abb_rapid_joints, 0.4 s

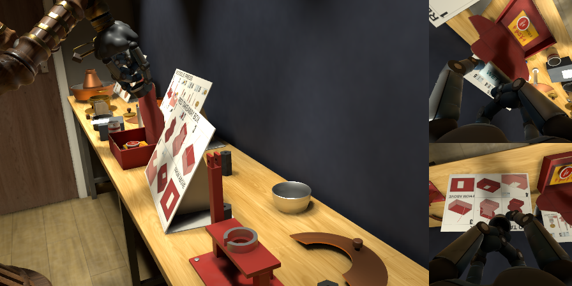R joints 69 36 -74 123 29 -107 -11, 645 -342 339, 37 -6 -93, 77 58 27, 0, tips 0 18 152, 30 0 186, 0 -24 110, -31 0 186. L joints 16 37 -57 106 14 -105 47, 725 -4 343, 45 0 -89, -89 0 -45, 0, tips 0 -15 158, 60 0 183, 0 25 112, -65 0 183. Torso joints 530. Base. Camera 347 -1495 566, 39 86 -34, 90 -44 -6
T_ROB_R: MoveAbsJ [68.8,35.9,-74.3,122.9,28.9,-107.1,-10.7], vmax, fine, tool0;
T_ROB_R: g_MoveTo 0.0;
T_ROB_R: Set_thumb [0.0,17.5,152.0];
T_ROB_R: Set_index [30.3,-0.5,185.8];
T_ROB_R: Set_middle [0.0,-24.4,110.3];
T_ROB_R: Set_ring [-30.7,0.1,185.9];
T_ROB_L: MoveAbsJ [16.4,37.4,-57.1,105.6,13.9,-105.1,47.1], vmax, fine, tool0;
T_ROB_L: g_MoveTo 0.0;
T_ROB_L: Set_thumb [0.0,-15.0,157.5];
T_ROB_L: Set_index [60.4,0.0,182.7];
T_ROB_L: Set_middle [0.0,24.9,111.6];
T_ROB_L: Set_ring [-65.2,-0.4,182.8];
Set_torso [530.0];
Set_base [0.0,0.0,0.0];

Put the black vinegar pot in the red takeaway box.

T_ROB_R: Set_thumb [0.0,21.7,146.9];
T_ROB_R: Set_index [25.2,-0.5,184.3];
T_ROB_R: Set_middle [0.0,-25.9,113.0];
T_ROB_R: Set_ring [-25.7,0.2,184.4];
T_ROB_L: MoveAbsJ [19.0,31.4,-61.4,99.3,9.0,-94.1,45.7], vmax, fine, tool0;
T_ROB_L: Set_thumb [0.0,-20.6,151.6];
T_ROB_L: Set_index [52.7,0.0,181.6];
T_ROB_L: Set_middle [0.0,26.0,113.8];
T_ROB_L: Set_ring [-59.0,-0.7,181.9];
